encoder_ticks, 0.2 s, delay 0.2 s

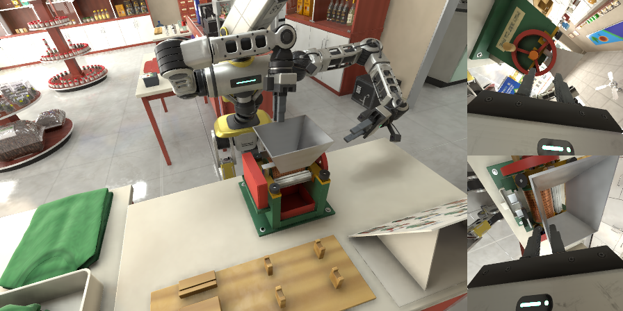R joints 123 3 -88 97 -77 99 -1, 366 43 310, 35 -14 -93, 94 9 34, 20. L joints 53 95 -78 106 4 59 -3, 374 289 198, 32 -94 -10, 39 3 92, 38. Torso joints 378. Base. Camera 932 -148 661, -77 6 -63, 16 98 -11
3448,2079,1046,3150,1175,3176,2041,20,2655,3131,1162,3255,2092,2724,2019,38,378,0,0,2048

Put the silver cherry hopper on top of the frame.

3523,2207,1054,3249,1254,3186,2018,20,2656,3132,1163,3256,2091,2723,2022,38,377,0,0,2048
